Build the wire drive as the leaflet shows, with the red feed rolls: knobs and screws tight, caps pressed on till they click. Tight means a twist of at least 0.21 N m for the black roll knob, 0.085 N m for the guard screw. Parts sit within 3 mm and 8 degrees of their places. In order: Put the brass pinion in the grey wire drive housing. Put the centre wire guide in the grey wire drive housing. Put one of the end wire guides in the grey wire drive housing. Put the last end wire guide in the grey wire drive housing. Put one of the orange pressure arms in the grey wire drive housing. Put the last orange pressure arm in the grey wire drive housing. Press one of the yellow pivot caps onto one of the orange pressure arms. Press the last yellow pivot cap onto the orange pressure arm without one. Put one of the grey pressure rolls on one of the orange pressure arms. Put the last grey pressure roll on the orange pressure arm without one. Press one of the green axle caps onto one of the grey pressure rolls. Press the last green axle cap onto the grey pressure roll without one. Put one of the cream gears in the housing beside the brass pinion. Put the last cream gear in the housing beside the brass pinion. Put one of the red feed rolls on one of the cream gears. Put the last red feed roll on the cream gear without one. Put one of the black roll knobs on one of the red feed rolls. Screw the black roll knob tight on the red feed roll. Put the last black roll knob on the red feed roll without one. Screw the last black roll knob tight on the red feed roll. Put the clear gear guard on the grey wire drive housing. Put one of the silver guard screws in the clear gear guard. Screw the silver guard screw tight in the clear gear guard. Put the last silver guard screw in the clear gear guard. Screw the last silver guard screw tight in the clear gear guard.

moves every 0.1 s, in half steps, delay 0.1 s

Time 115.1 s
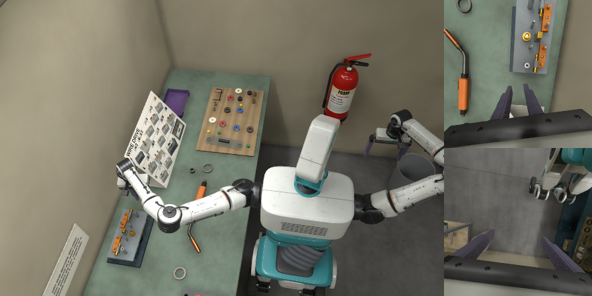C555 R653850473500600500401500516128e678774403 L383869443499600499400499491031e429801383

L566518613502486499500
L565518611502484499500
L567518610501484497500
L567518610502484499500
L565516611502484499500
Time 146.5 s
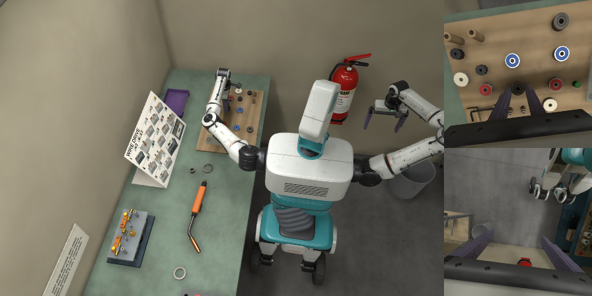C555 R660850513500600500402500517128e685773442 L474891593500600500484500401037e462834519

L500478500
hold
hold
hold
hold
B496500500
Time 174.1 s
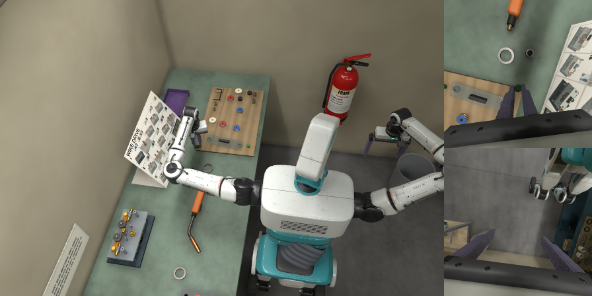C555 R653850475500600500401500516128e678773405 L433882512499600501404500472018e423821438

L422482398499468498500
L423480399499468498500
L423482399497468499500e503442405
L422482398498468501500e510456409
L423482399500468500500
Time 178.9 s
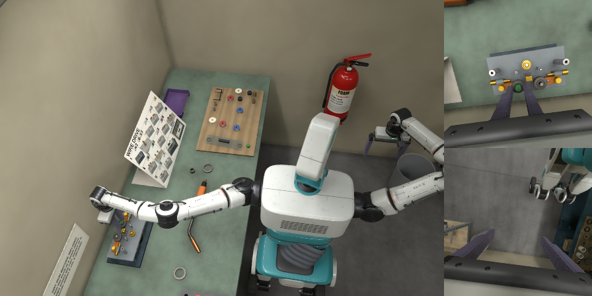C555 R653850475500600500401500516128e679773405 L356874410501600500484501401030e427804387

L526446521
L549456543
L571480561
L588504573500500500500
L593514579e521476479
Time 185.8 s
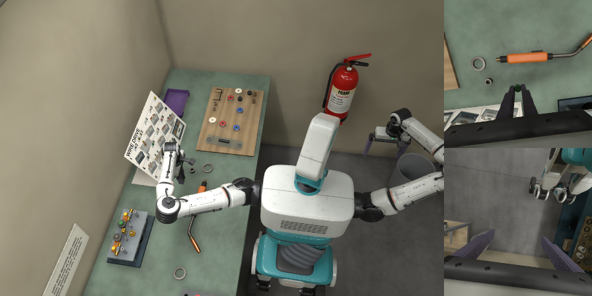C555 R653850475500600500401500516128e679773405 L415874455501600501485501401018e430797384

L407486416
L408486415
L410484414
L409484413
L409486413
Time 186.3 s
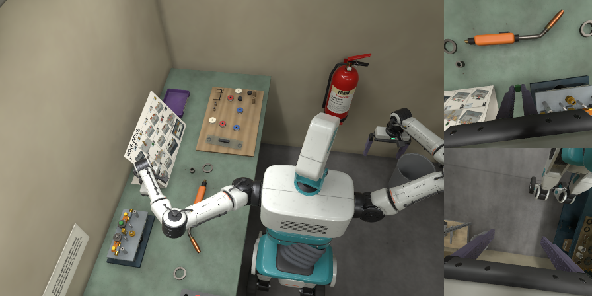C555 R653850475500600500401500516128e679773405 L390869431501600501485501401018e437797373

L410486414
L411486412
L411484412
L414484413
L414486413
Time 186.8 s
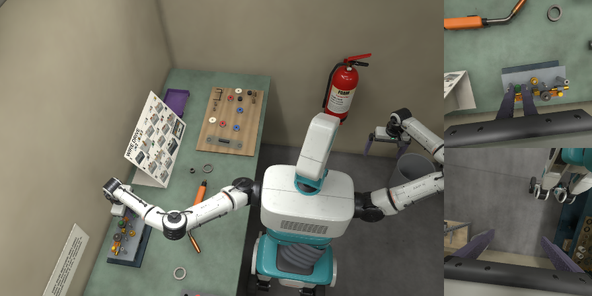C555 R653850475500600500401500516128e679773405 L368866408501600501485501401018e435800375

L421504423
L437532437
L456546459
L479544484
L493530499
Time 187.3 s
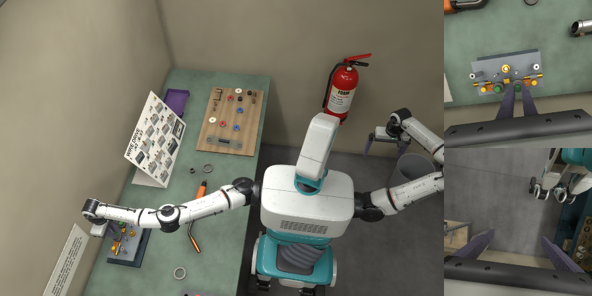C555 R653850475500600500401500516128e679773405 L353873393500600501485501401018e428807383

hold
L499502503
hold
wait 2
L499502503
L499504503
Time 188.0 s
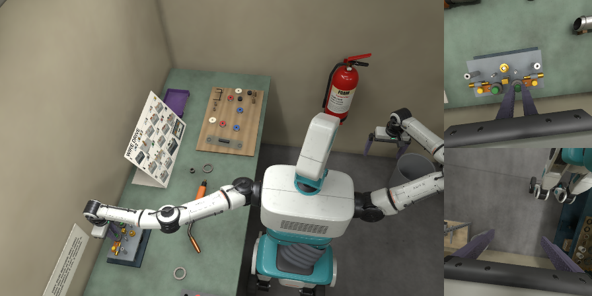C555 R653850475500600500401500516128e679773405 L353875394500600500484500401018e428808383

L501508502
L500512500
L500516500
L501518502
L500516500
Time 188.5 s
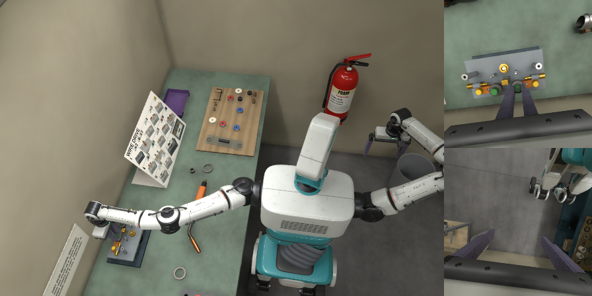C555 R653850475500600500401500516128e679773405 L353877394499600500485500401018e428809383

L498516501
hold
hold
L499508503
L499500503
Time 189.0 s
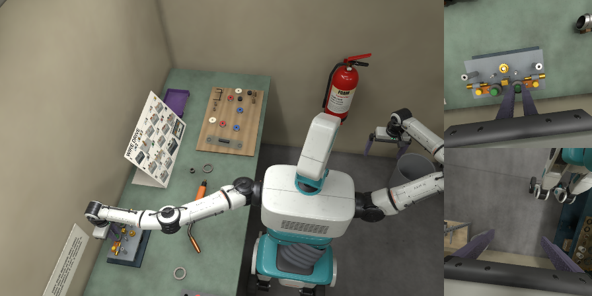C555 R653851475500600500401500516128e679773405 L353877394500600500485500401018e428810383

L499498503
hold
hold
L498498501502500499533
hold
L501498502
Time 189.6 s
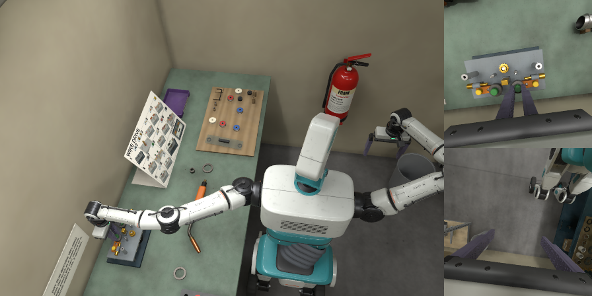C555 R653850475500600500401500516128e679773405 L353877394501600500485500401018e427810384

L501498502
hold
hold
hold
hold
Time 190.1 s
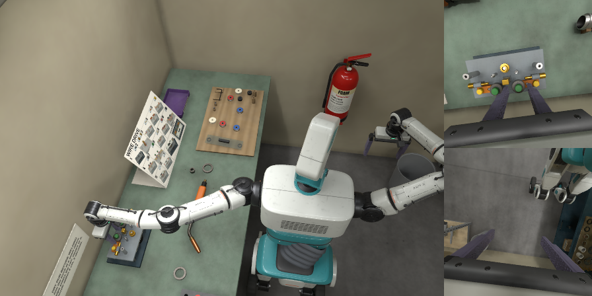C555 R653850475500600500401500516128e679773405 L353877394500600501485501401051e427810384

L502490499
L504472498
L520456495
L543446493
L561442489
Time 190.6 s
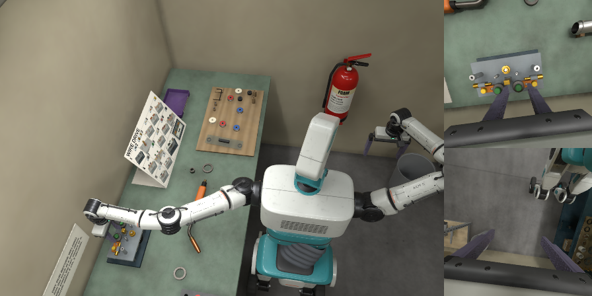C555 R653850475500600500401500516128e678773405 L360866393500600500485500401051e431804378

L570446489500500500500
L564460489
L548474495e528510462
L530484497e506558475
L512494497e495554489
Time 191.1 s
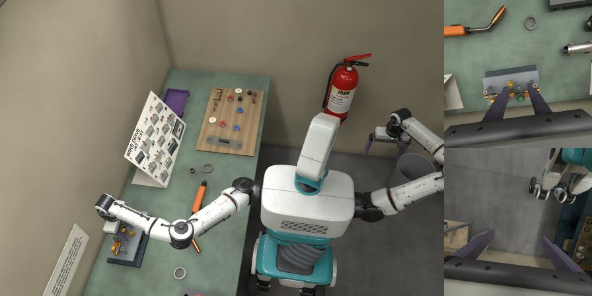C555 R653850475500600500401500516128e678773405 L373858391499600500485500401051e442805364

hold
hold
hold
hold
B501500500
B505500500
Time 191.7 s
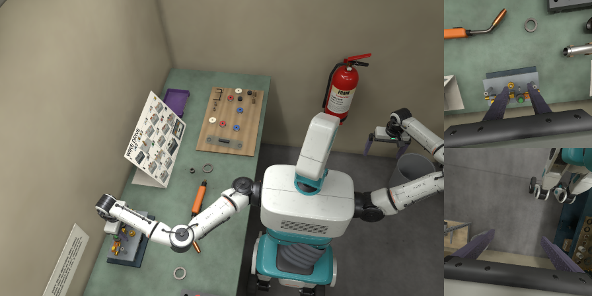C555 R653850475500600500401500516128e679773405 L373858391500600500485500401051e441807364

B514500500
B526500499
B538500499
B547500499
B554500499
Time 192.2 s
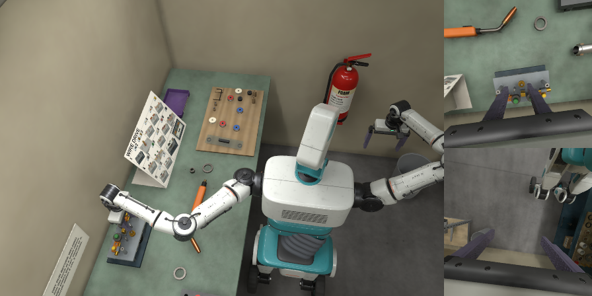C555 R656850491500600500401500516128e681773421 L375858407500600501484501401051e444807380

B559500499
B562500499
B563500499
B562500499
B558500499
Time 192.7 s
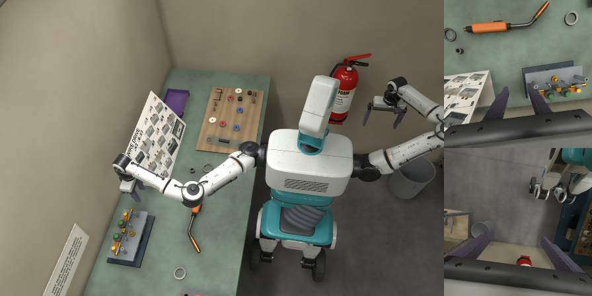C555 R662850525500600500401500517128e687773455 L381858442500600500484500401051e449807415

B553500499
B545500499
B536500499
B525500499
B513500500
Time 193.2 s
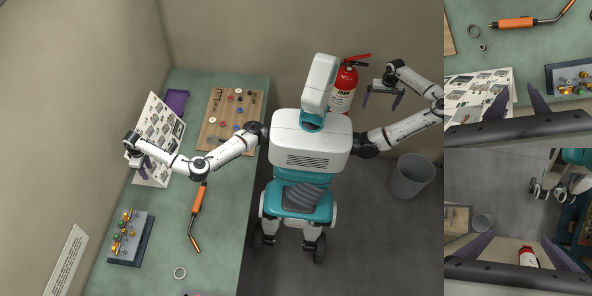C555 R666850549500600500401500517128e691773477 L385858467500600500484500401051e453807438

hold
hold
hold
hold
hold
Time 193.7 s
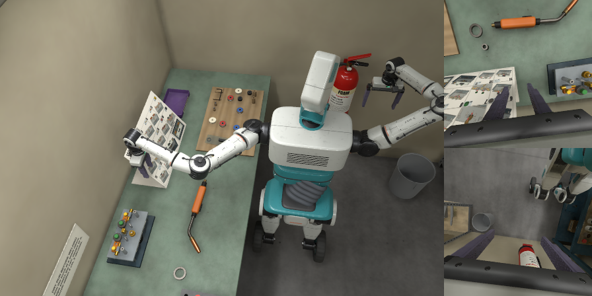C555 R666850548500600500401500517128e691773478 L385858466500600500484500401051e453807439

hold
L515504522500502500500
L534508550500504500500e505522491
L550512575500504500500e498528496
L563516596500506500500e497526499
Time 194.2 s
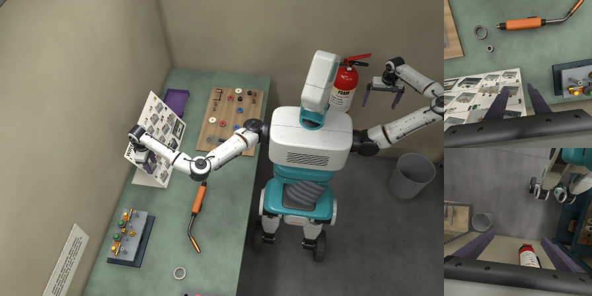C555 R666850548500600500401500517128e691773478 L392860477500600500481500402051e453811438

L569518604500508500500e492520506
L571518608501508497500e484510517
L572520610501506497500
L571520608501506497500
L573520607502508499500
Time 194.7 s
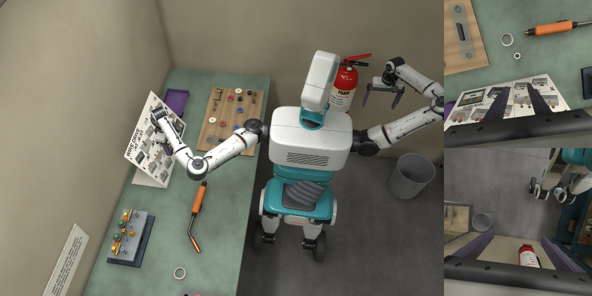C555 R666850548500600500401500517128e691773478 L411865506500600499475499403051e448813443

L573518609502508499500
L571518608501506497500e459502567
L569518609501506497500e457508577
L571518608502508499500e460508586
L571518608502508499500
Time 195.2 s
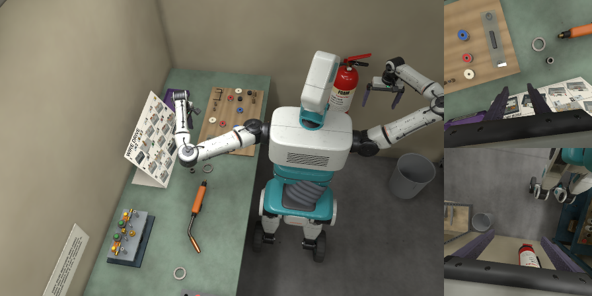C555 R666850548500600500401500517128e691773478 L431870537500600500468500405051e437814463

L571520608502508499500
L571518608502508499500
L571518608502506499500
L570518606502506499500
L570520606500508500500
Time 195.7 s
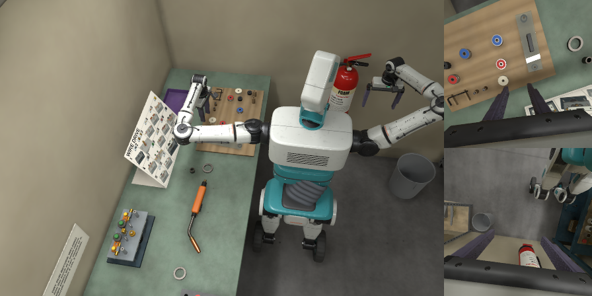C555 R666850548500600500401500517128e691773478 L451875567500600499462500408051e432815495

L571520608501508502500
L571518608503508501500
L570516606502508499500
L568518607502508499500e549514609
L569518609503508501500e560508604
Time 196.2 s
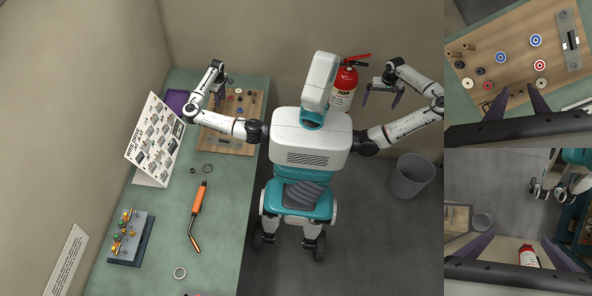C555 R666850548500600500401500517128e691773478 L471881597500600498455499411051e442821529

L569516609503506501500e571510599
L568518607503506501500e582512594
L563520601503508501500e587508582
L555520589503508501500e584502568
L537532562
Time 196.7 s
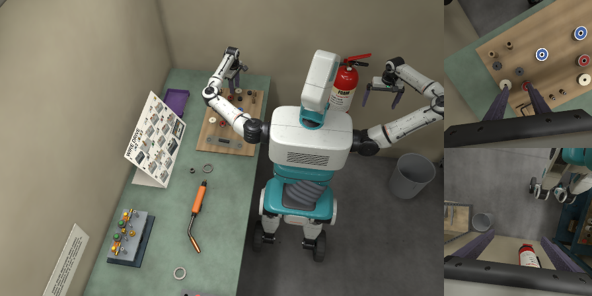C555 R666850548500600500401500517128e691773478 L490886625500600498449498414051e466823555

L517538534
L503526514
hold
hold
hold
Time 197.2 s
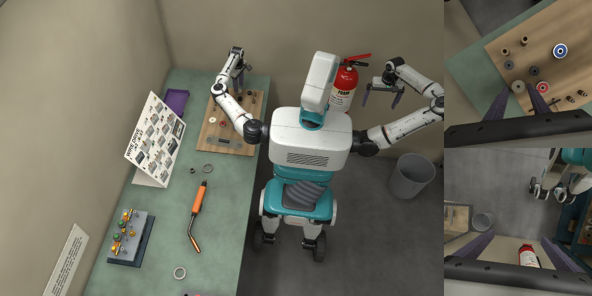C555 R666850548500600500401500517128e691773478 L492892629500600499449499414051e471826558

hold
hold
L497500499
hold
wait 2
L499512498
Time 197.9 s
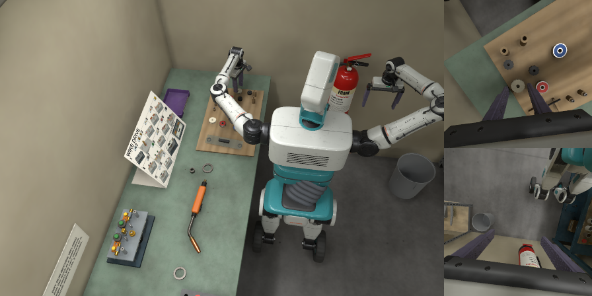C555 R666850548500600500401500517128e691773478 L492892629500600500449499414051e470826557

L501524497
L500526500
L500522500
L500512500
hold
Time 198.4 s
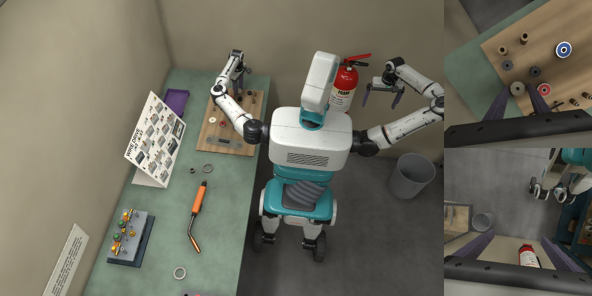C555 R666850548500600500401500517128e691773478 L492897629500600499449499414051e470828557

L500500500
hold
L500500500500500500460
L500500500500500500460
L500500500500500500460
hold
L500500500500500500490
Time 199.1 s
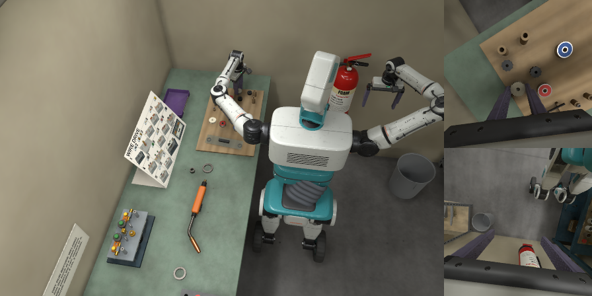C555 R666850548500600500401500517128e691773478 L492897629500600500449499414040e470828557

L500500500500500500490
L500498500500500500490
L500484500
L500466500
L500448500
L500440500
L500448500
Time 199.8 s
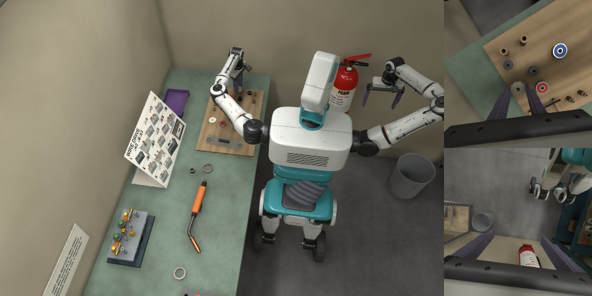C555 R666850548500600500401500517128e691773478 L492888629500600500449500414040e470824557

L500464500
L500482500
hold
hold
B498500500
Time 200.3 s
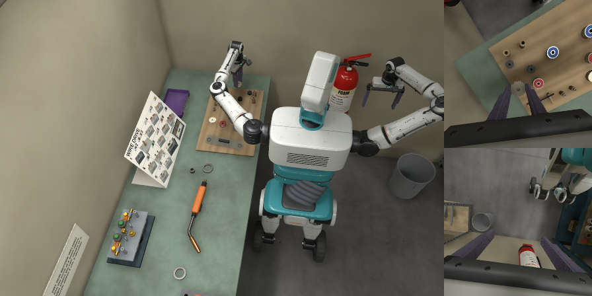C555 R666850548500600500401500517128e691773478 L492882629500600500449499414040e470822558

B490500500
B475500501
B463500501
B459500501
L500498500502500499500 B466500501
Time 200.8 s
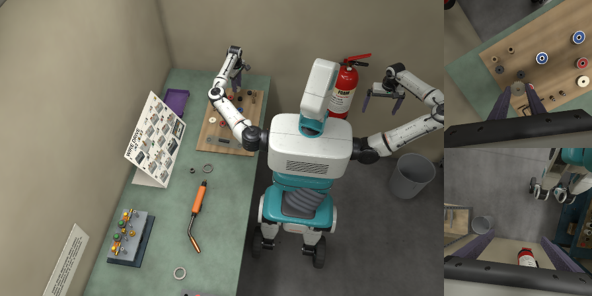C555 R663850532500600500401500517128e688773464 L488881612500600500449500414040e467822543

L501502502 B481500500
B496500504
B502500515
B502500529
R497498499 L497498497 B500500542
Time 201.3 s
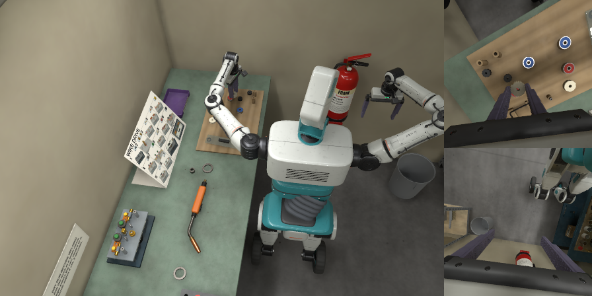C555 R657850536500600500401500510128e687773465 L478882605500600500454500411040e462822534

L497498497 B500500553
R499500503 L497500499 B500500562
B500500568
B499500570
L500500498 B499500569
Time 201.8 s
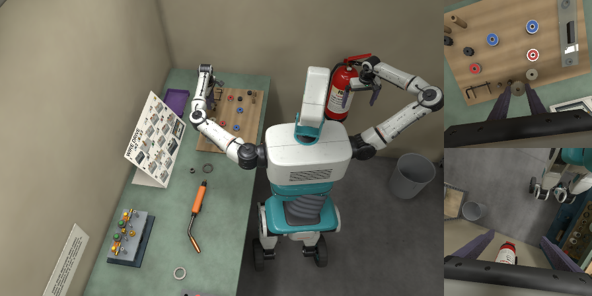C555 R635850555500600500401500488128e679773495 L445882581500600500476500403040e444822506

B500500566
R500500500 B500500559
L500500502 B500500549
B500500538
L502500502 B500500525
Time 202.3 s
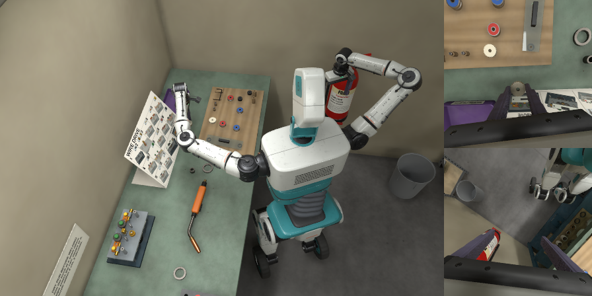C555 R610850568500600500406500466128e667773518 L419882552500600500498500400040e435822480

R502500500 L502500502 B500500510
R504500498 L504500502
hold
hold
L498500500
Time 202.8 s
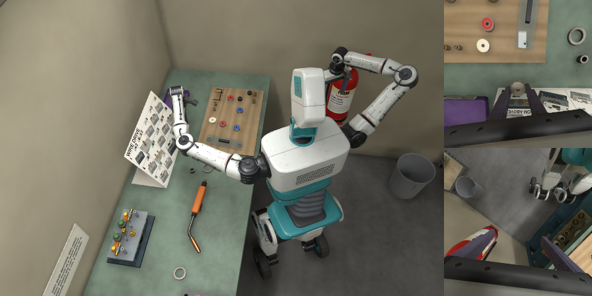C555 R610850568500600500406500466128e666773520 L419882551500600500498500400040e435822478

hold
hold
L497478490
L490458471
L476460438
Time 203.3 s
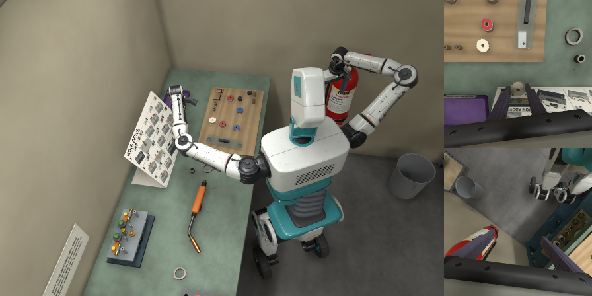C555 R610850568500600500406500466128e666773520 L418877548500600500498500400040e433821475

L466476408
L459486387
L458486381
L456486379
L456486379
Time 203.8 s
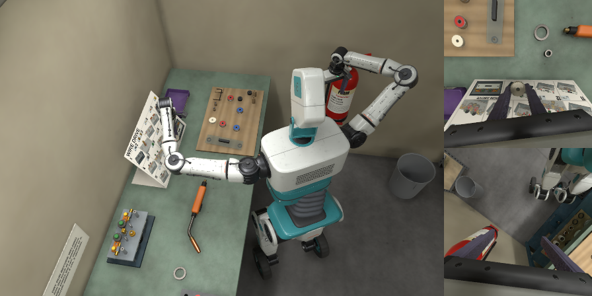C555 R610850568500600500406500466128e666773520 L406872518499600501498501400040e425820446

L456486377
L456486379
L456486379
L456486379
L456486379
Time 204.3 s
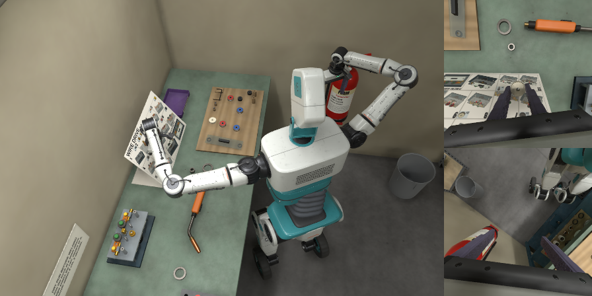C555 R610850568500600500406500466128e666773520 L394868484500600501498501400040e428818419

L456486379
L456486381e524498435
L456486381e526500448
L454486379e525498454
L456484379e520498463
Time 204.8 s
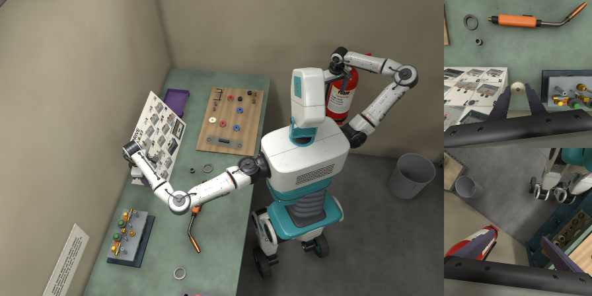C555 R610850568500600500406500466128e666774520 L382864450500600501498501400040e436817401

L456484381e516500473
L456486381e515492479
L456488381e513484485
L457494387e506484494
L464524409e502496498
